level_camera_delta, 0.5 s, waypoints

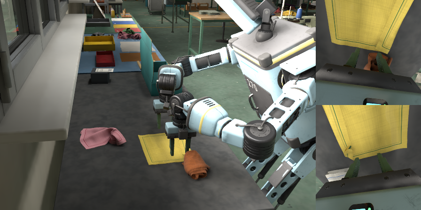R 47 663 1308, -1 100 0, -98 -1 -19, 52. L 96 663 1085, 0 100 -1, 98 0 19, 49. Base. Camera 710, 1 40 92, 100 -2 0

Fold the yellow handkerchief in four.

R500532500500500500500 L500531500500500500500 B500500500
